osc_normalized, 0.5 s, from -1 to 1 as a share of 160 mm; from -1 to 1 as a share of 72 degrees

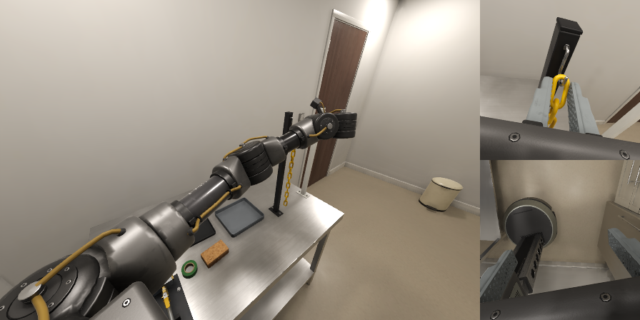R 321 -389 538, 0 0 -100, 0 -100 0, 110. L 801 269 522, 52 81 -27, 85 -52 8, 20. Base. Head 37 27. Camera 123 55 706, 71 54 -45, 61 -80 0

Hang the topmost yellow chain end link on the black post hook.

[0.000, 0.000, 0.000, 0.000, 0.000, 0.000, -1.00, 0.003, -0.001, -0.015, 0.000, 0.000, 0.000, 1.00, 0.000, 0.000, 0.000, 0.000, 0.000]
